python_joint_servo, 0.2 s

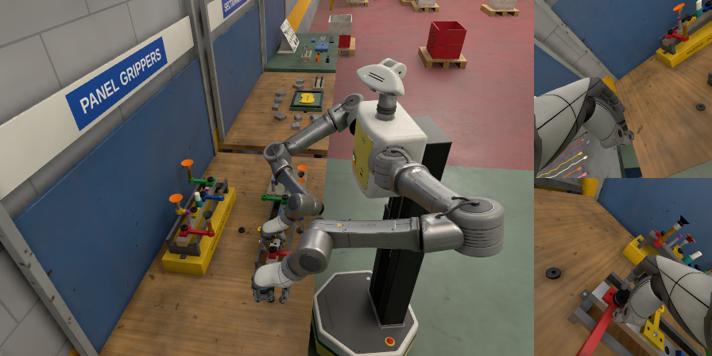R joints 67 6 -87 105 29 -103 113, 484 175 111, 0 -1 -100, 100 -5 0, 26, tips 14 22 134, 17 80 135, 7 46 77, -11 43 68. L joints 91 117 -99 121 95 -40 11, 502 552 332, 0 0 -100, -98 20 0, 26, tips 14 -21 134, 16 -80 136, 7 -47 80, -11 -44 71. Torso joints 843. Base. Camera 499 1126 1134, -1 -81 -58, -100 5 -5
right.servo_j([1.165, 0.097, -1.526, 1.839, 0.508, -1.797, 1.976])
right.gripper.move(0.026)
right.move_thumb(0.014, 0.022, 0.134)
right.move_index(0.017, 0.080, 0.135)
right.move_middle(0.007, 0.046, 0.077)
right.move_ring(-0.011, 0.043, 0.068)
left.servo_j([1.585, 2.042, -1.731, 2.116, 1.656, -0.704, 0.192])
left.gripper.move(0.026)
left.move_thumb(0.014, -0.021, 0.134)
left.move_index(0.016, -0.080, 0.136)
left.move_middle(0.007, -0.047, 0.080)
left.move_ring(-0.011, -0.044, 0.071)
torso.move(0.843)
base.move(0.000, 0.000, 0.000)

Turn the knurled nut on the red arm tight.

right.servo_j([1.209, 0.221, -1.584, 1.924, 0.474, -1.498, 1.708])
right.gripper.move(0.025)
right.move_index(0.016, 0.079, 0.135)
right.move_middle(0.007, 0.047, 0.080)
right.move_ring(-0.011, 0.044, 0.071)
left.servo_j([1.585, 2.041, -1.730, 2.117, 1.654, -0.704, 0.195])
